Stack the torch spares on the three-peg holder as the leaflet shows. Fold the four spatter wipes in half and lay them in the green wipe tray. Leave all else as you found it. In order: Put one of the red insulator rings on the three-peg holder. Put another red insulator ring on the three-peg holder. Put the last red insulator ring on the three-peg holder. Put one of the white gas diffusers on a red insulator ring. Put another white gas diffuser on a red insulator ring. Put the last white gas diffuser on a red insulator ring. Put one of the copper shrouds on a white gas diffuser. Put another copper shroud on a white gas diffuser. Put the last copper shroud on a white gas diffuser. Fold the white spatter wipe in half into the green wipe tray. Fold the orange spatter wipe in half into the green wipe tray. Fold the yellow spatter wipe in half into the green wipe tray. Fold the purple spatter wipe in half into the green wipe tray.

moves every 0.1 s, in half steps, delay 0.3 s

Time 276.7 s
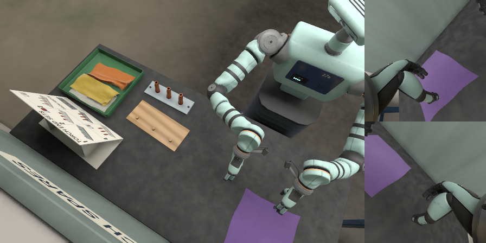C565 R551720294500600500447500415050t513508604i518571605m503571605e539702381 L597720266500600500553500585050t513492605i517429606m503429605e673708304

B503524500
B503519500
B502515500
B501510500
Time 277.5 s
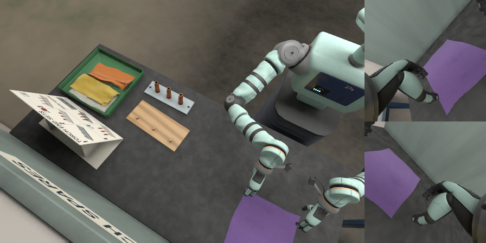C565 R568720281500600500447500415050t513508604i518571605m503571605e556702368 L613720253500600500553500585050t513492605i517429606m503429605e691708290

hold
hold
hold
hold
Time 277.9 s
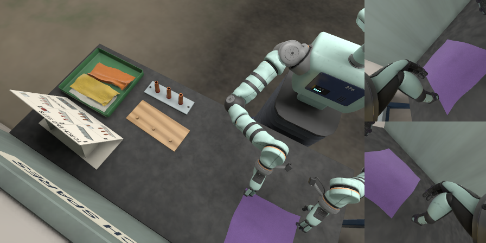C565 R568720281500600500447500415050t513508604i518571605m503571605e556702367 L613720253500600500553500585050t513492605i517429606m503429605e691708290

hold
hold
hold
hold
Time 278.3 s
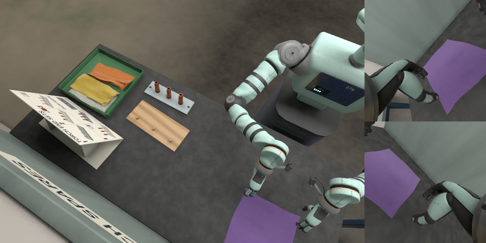C565 R568720281500600500447500415050t513508604i518571605m503571605e556702367 L614720253500600500553500585050t513492605i517429606m503429605e691708290

R500500498t500499500i500501500m500501500 L502500498t500501500i500499500m500499500
R499506490t500494500i500507500m500507500 L501506492t500507500i500493500m500493500
R497514482500498500500t500488500i500512500m500512500 L498514484500498500500t500512500i500488500m500488500
R496520474 L497520476
R493526465498498502500t500493500 L495528468498498502500
R492530457 L495534464498498502500
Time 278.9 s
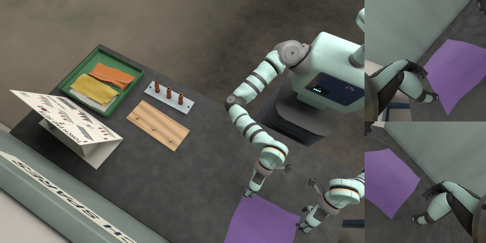C565 R568721280500600500447500415053t513507604i518572605m503572605e557702367 L613721252500600500553500585053t513493605i517428606m503428605e691708290

R492534455498498500500 L494536460498496500500
R492536455498496500500 L494536460
R490534455 L494534460498498502500
R490534455498496502500 L494534460498496502500
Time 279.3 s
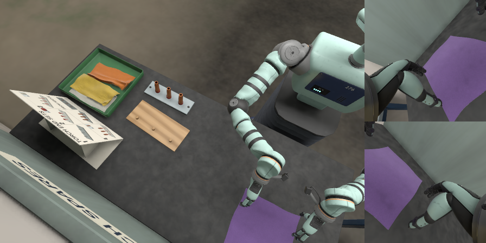C565 R566727272500600500448500414074t513496604i518582605m503582605e560702363 L612727245500600500551500586074t513504605i517417606m503417605e690708290

R492534455496496503500 L495536462
R492536459 L495538464498498502500
R493542467498498500500 L494542471
R494546475 L495544479498498500500
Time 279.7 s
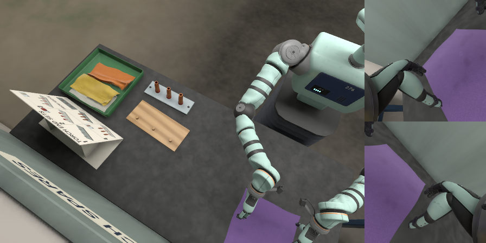C565 R564736261500600500451500413074t513496604i518582605m503583605e566699356 L610736235500600499549501587074t513504605i517417606m503417605e688705290

R498542486 L498540488
R499536496 L502534498
R500524502 L502522502
R503514504 L501512504
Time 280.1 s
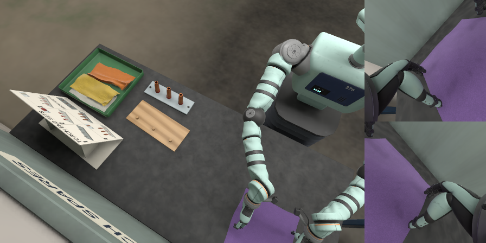C565 R562746253499600499452499412074t513496604i518582605m503583605e575696349 L609746228499600499548501588074t513504605i517417606m503417605e683703290

R503506506 L501504504
hold
hold
hold
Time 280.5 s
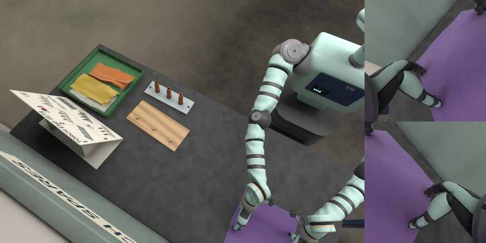C565 R561752252499600499452498412074t512496604i518582605m503582605e580696346 L609752227499600498548502588074t512504604i517417606m503417605e681704291

Rt501499500 L503502504t501500500m500501500
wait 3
Rm501499501
Rt501504500i500495500m500494500 Lt501495500i500504500m500505500
Rm500495500
Li500504500m500505500
Rt500506500i500496500m500495500 Lt501493500i500504499m500505500
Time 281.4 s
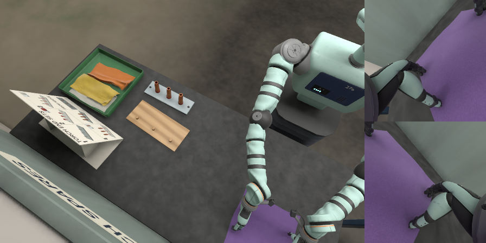C565 R562752252499600499452499412074t512496605i518582605m503583605e580696346 L609752227499600498548502588074t512504604i517417606m503417605e681704292

Rt500506500i500495500m500495500 Li500504500m500505501
Rt500506500m500495500 Lt500492501i500504500m500505501
Rt500507500i500495500m500495500 Lt500498500i500506500m500505500
Rt500507501i500495500m500495501
Rt500507501i500495500m500495501 Li500505500
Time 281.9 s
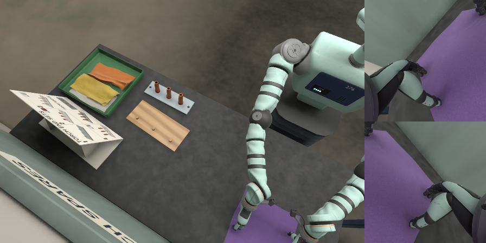C565 R562752252499600499452498412066t512499604i518575605m503579605e580696346 L609752227499600498548502588067t513501604i517424605m503420605e681704292

Rt500507500i500495500m500495500 Li500505500m500505500
Ri500495500 Li500505500m500505500
Ri500495500 Li500505500m500505500
Rt501507500i500495500m500495500 Li500505500m500505500
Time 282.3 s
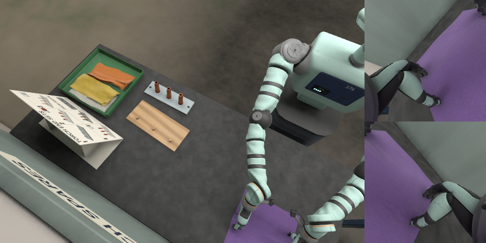C565 R562752252499600499452498412060t512501604i518570605m503577605e580696346 L609752227499600498548502588062t513500604i517429605m503423605e681704292

Ri500495500m500495500 Li500505500m500505500
Rt501507501i500495500m500495500 Li500505500m500505500
Rt500507501i500494500m500495500 Li500505500m500505500
Ri500494500m500495500 Li500505500m500505500
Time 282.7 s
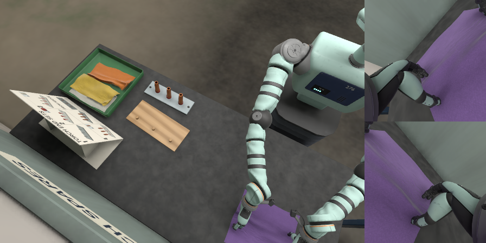C565 R562752252499600499452498412054t512504604i518565605m503574605e580696346 L609752227499600498548502588058t513500604i517434605m503425605e681704292

Rt500506500i500494500m500495500 Li500505500m500505500
Rt500505500i500494500m500495500 Li500506500m500505500
Rt501500500i500494500m500495500 Lm500505500
Ri500493500m500495500 Li500507500m500505500
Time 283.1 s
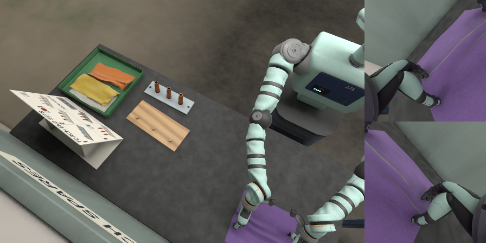C565 R562752252499600499452499412046t512506605i518559606m503569605e580696346 L609752227499600498548502588055t513500604i517438606m503429605e681704292

Ri500492499m500495500 Li500502500m500505500
Ri500497499m500495500 Lm500505500
Rm500495500 Lm500505500
Rm500495500 Lm500505500
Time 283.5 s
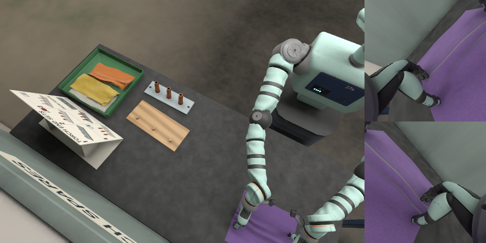C565 R562752252499600498452498412042t512505605i518556606m503565605e580696346 L609752227499600498548503588051t513500604i517439606m503433605e681704291

Rm500495500 Lm500505500
Rm500495500 Lm500505500
Rm500495500 Lm500505500
Rm500494500 Lm500506499
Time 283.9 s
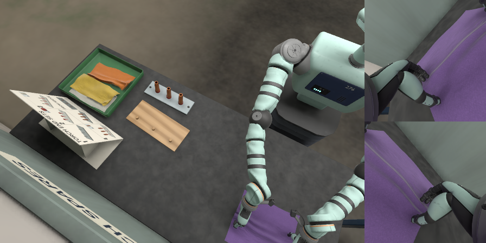C565 R562752252499600499452498412038t513506605i518553606m503559605e580696346 L609752227499600498548503588048t513500604i517439606m503439605e681704291

R501502506t500510500i499494499m500497499 Lt500493501i500506499m500502499
Rt501521498i499488496m500493497 Lt501482500i500513497m500506498
Rt502531494i499482493m501490496 Lt501472498i500519494m500508497
Rt502531493i499485493m501490496 Lt502468496i500519493m500508497
Rt502523493i499488496m500491498 Lt502471495i500514495m500508498
Ri499490497m500492499 Lt502477493i499510497m500509498
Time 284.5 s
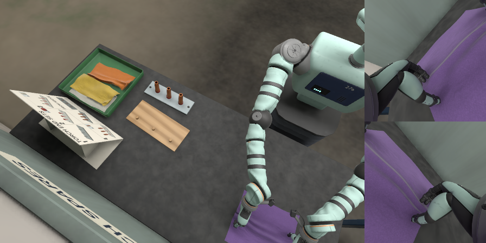C565 R562752252499600499452498412031t513508605i517548604m503555605e580696346 L609752227499600498548503588043t513498604i517442606m503442605e681704291

Rt501517494i500488496 Lt501484495i499509499m501510499
Rt502519493i498487495m500494499 Lt501485495i499510498m501508499
Rt502520492i498486494m500494499 Lt502484494i500511497m500507500
Rt502522491i498485493m500494498 Lt502481492i500512496m500506499
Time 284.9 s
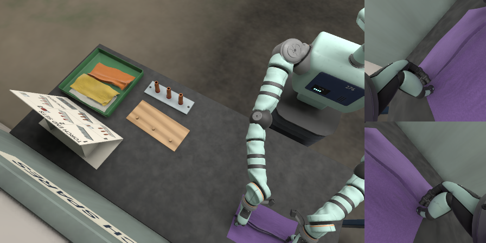C565 R562753252499600499452498412002t514526603i518539602m504543602e580696346 L609753227499600498548502588004t514473602i517460600m503452602e681704292

Rt503524491i498485492m501493498 Lt502479492i499513495m500506499
Rt503525490m501493498 Lt502477491i498513494m501506498
Rt503527490m501493498 Lt502475490i498513493m500506498
Rm499492497 Lt502474490i498513493m500506499
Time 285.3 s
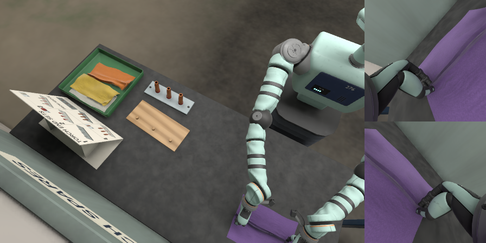C565 R562752252499600498452498412001t513524604i517536603m503540603e580696346 L609752227499600498548502588001t513475603i517463602m504460602e681704292

hold
Rt502528489 Lt502473490m499506498
Lt503470489m500507497
hold
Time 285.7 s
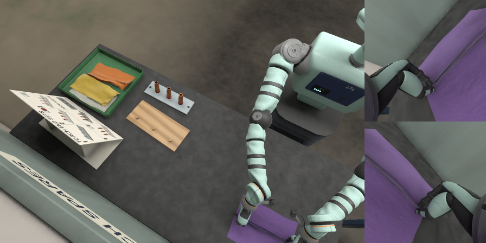C565 R562752252499600498452498412001t513523604i517535603m506538603e580696346 L609752227499600498548502588000t513477604i517465602m505463602e681703291

hold
hold
Lt503470488
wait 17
R501500506 L503502506
R501494506 L503496506
R501484506t503528489 L503488506
R501474508 L503476506
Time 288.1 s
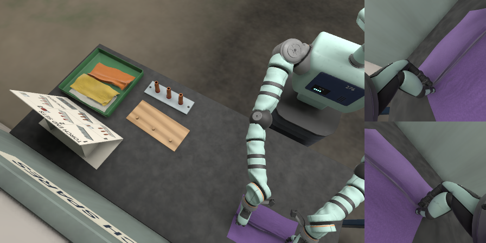C565 R562752252499600498452498412000t513524604i517536603m505538604e580696346 L609752227499600498548502588000t513477605i517466602m504465603e681703291

R503468508t503529489m500492496 L503468506
R503468508 L503468506
R503470506m500492496 L503470504
R503472506t503529488 L503474504
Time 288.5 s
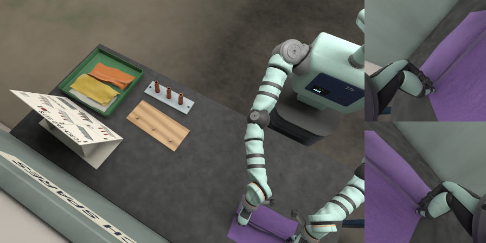C565 R561750252499600499452498412000t513524604i517536603m505537604e578696347 L609750227499600498548502588000t513477605i517466603m504465604e682704291

R501478504 L501478504
R501484504 L501484504
hold
hold
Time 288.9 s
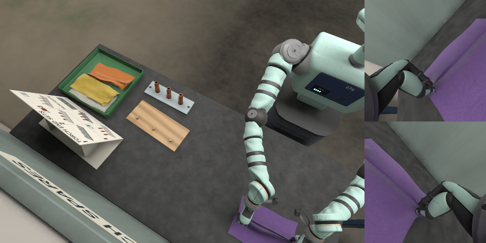C565 R562743252499600499452498412000t513524605i518536603m503537604e575696348 L609744227499600498548502588000t513477605i517466603m504465604e683703290

L502496502
hold
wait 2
R503492504 L503492504
R503486506 L503486506
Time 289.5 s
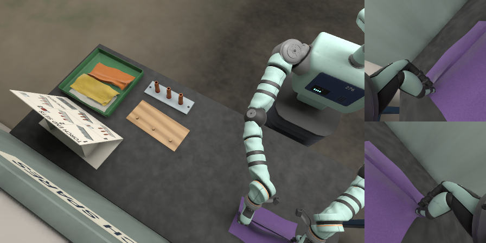C565 R562742252499600499452498412000t513524605i518536603m503537604e575695349 L609742227499600498548502588000t513477605i517466603m504465604e683702290

R503476506 L503478506
R503470508 L503472506
R505462509 L503462508
R503454510e486484502 L505454507e505484489
R506448511e484482502 L505450509
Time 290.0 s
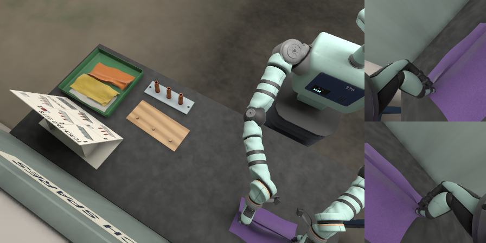C565 R562739253499600499452498412000t513524605i518536603m503537604e574695349 L609740228499600498548502588000t513477605i517466603m504465604e683702289

R508448515500498500500e486488504 L506450513
R509450521e485492508 L511450519
R512454527 L511454523
R514458530500502500500 L514458526
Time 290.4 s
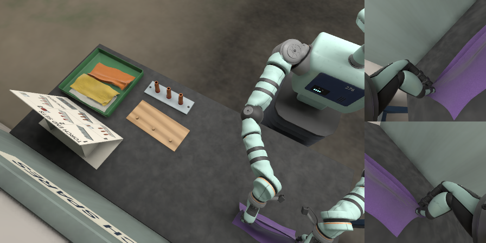C565 R563730254499600498452498412000t513524605i518536603m503537604e570693350 L610731229499600498548502588000t513477605i517466603m504465604e685700287

R517460534502504500500 L514460530502502500500
R520462538 L517462534
R520464540 L520462538502502498500
R520466542502502500500 L520464538
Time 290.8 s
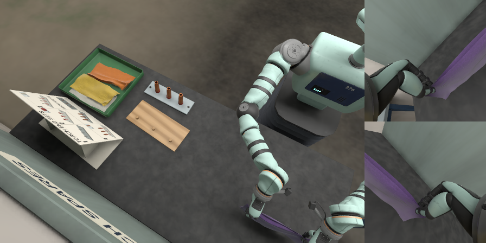C565 R565720259499600498452498412000t513524605i518536603m503537604e566693353 L612721233499600498548502588000t513477605i517466603m504465604e688700286

R520466542 L518464538502502500500
R520466540502502498500 L517466536502502500500
R517470536502502498500 L517468532
R514476528502502500500 L514474526502502498500
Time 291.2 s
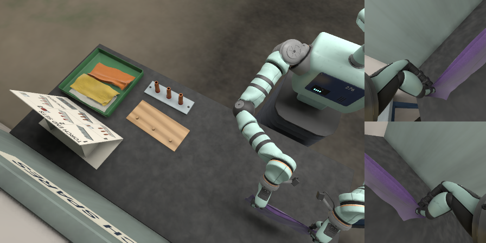C565 R569713267499600499451498413000t513524605i518536603m503537604e562694356 L616713241499600499549501587000t513477605i517466603m504465604e690701286

R511478523 L511478523
R508484517 L508484515500502500500
R506488511 L506490511
L503494508
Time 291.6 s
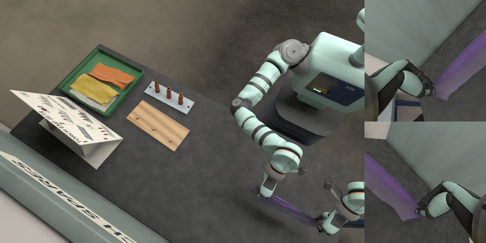C565 R573707275499600499449499414000t513524605i518536603m503537604e560694359 L619707248500600500550500586000t513477605i517466603m504465604e692702286

R503496504
L500496502
hold
hold
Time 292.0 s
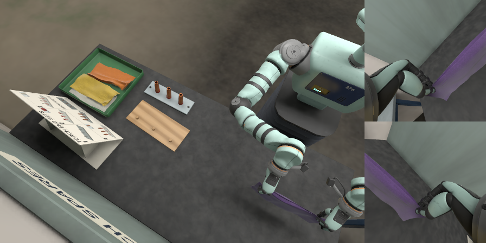C565 R574705277499600500449500414000t513524605i518536603m503537604e559694359 L620705250500600500551500586000t513477605i517466603m504465604e692702286

hold
hold
B499497500
B499493500
B498488500
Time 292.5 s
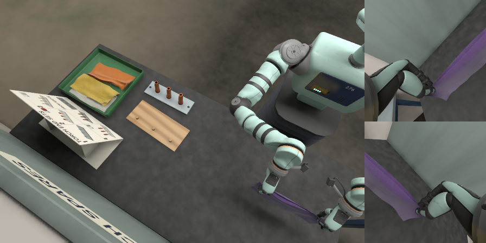C565 R574705277499600500449500414000t513524605i518536603m503537604e559694359 L620705250500600500551500586000t513477605i517466603m504465604e692702286

B497484500
B497480500
B496475500
B495471500
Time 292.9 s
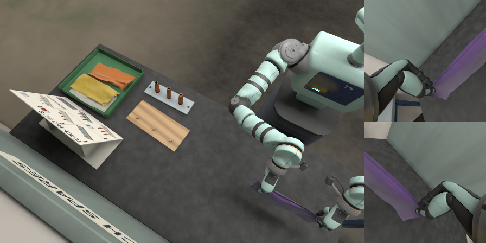C565 R572705278499600500449500414000t513524605i518536603m503537604e557694361 L618705251499600500551500586000t513477605i517466603m504465604e690702288

B494468500
B494464500
B493459500
B492456500
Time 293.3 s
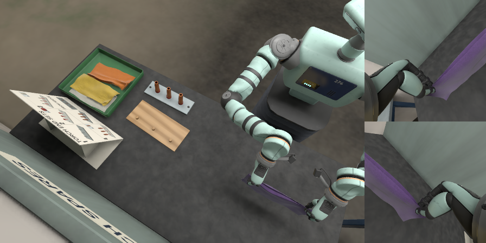C565 R564705285499600500449500414000t513524605i518536603m503537604e549694368 L610705258500600500551500586000t513477605i517466603m504465604e681702295

B492453500
B492449500
B491446499
B490443499
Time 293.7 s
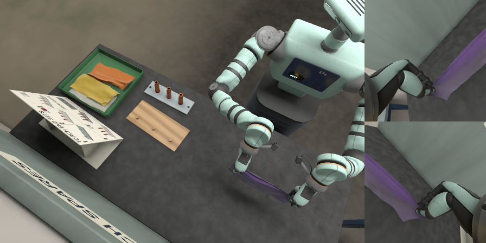C565 R552705295499600500449500414000t513524605i518536603m503537604e535694379 L598705268500600500551500586000t513477605i517466603m504465604e668702307

B489441500
B489439500
B489436500
B489434500
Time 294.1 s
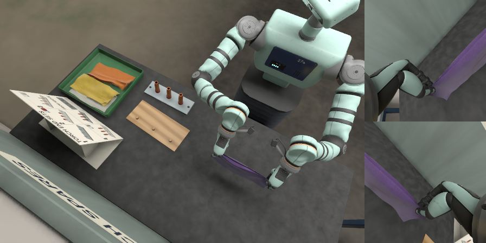C565 R531705312499600500449500414000t513524605i518536603m503537604e516694395 L577705285500600500551500586000t513477605i517466603m504465604e649702322

B488432500
B488431500
Lt503469488 B488430500
B488428500
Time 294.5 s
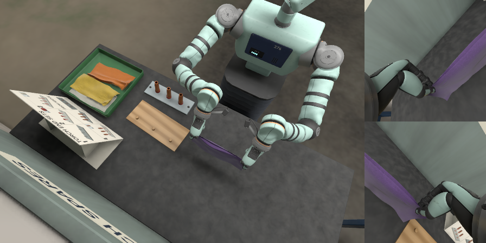C565 R509705331499600500449500414000t513524605i518536603m503537604e494694413 L555705304500600500551500586000t513477605i517466603m504465604e627702340

B488428500
B487428500
B487427499
B488427499
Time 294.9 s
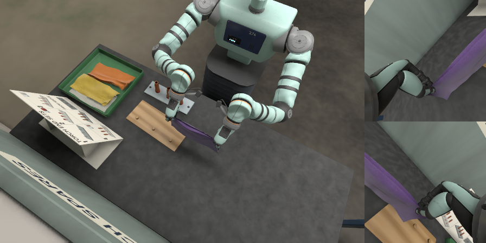C565 R485705352499600500449500414000t513524605i518536603m503537604e470694434 L531705324500600500551500586000t513477605i517465603m504465604e602702361

B488428500
B487429500
B488429500
B488431500
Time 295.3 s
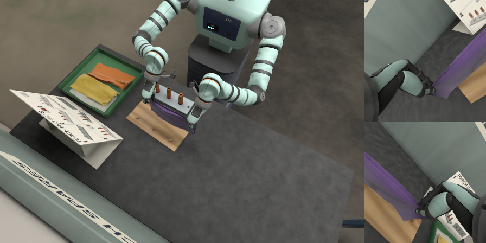C565 R459705373499600500449500414000t513524605i518536603m503537604e445694455 L505705346500600500551500586000t513477605i517465603m504465604e577702382

B488432500
B488434500
B489436500
B490438500
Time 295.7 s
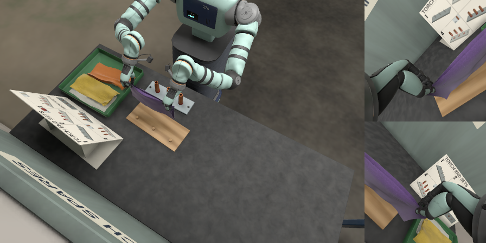C565 R434705394500600500449500414000t513524605i518536603m503537604e420694476 L480705366500600500551500586000t513477605i517465603m504465604e552702402

B490440500
B490443500
B491446500
B491449499
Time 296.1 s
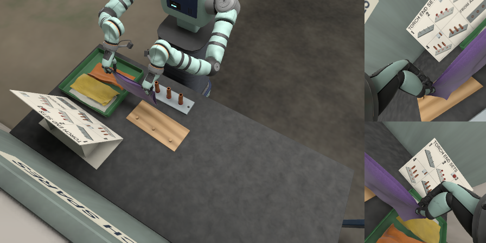C565 R412705412499600500449500414000t513524605i518536603m503537604e398694494 L458705385500600500551500586000t513477605i517465603m504465604e530702421

B491452499
B492455500
B493459500
B494463500
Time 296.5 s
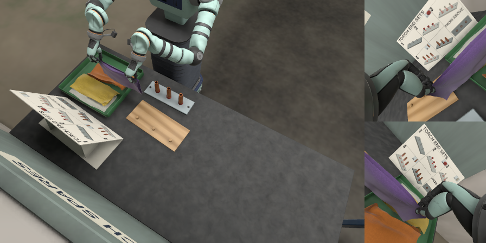C565 R393705428500600500449500414000t513524605i518536603m503537604e379694510 L438705401500600500552500586000t513477605i517465603m504465604e511702437

B495467500
B495471500
B495475500
B496479500
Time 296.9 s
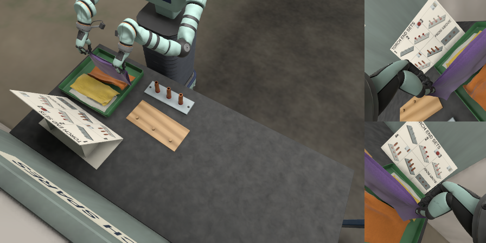C565 R378705441500600500449500414000t513524605i518536603m503537604e364694523 L424705413500600500552500586000t513477605i517465603m504465604e496702449

B497483500
B498488500
B499493500
B500497500
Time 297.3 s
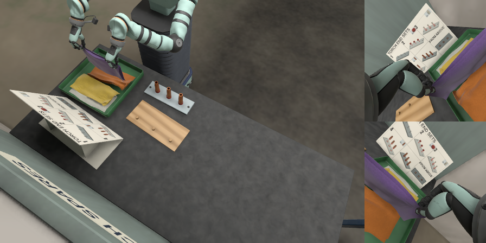C565 R369705448500600500449500414000t513524605i518536603m503537604e355694530 L415705421500600500552500586000t513477605i517465603m504465604e488702457

hold
hold
hold
hold
